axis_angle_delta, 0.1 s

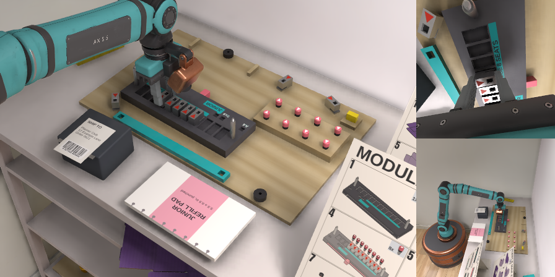R 778 -40 878, -1 -7 -100, 99 -10 0, 34. Camera -61 -721 1820, 59 39 -71, 55 -84 -1

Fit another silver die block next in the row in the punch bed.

position: 0.1 0.0 -0.5; gripper: 2.6
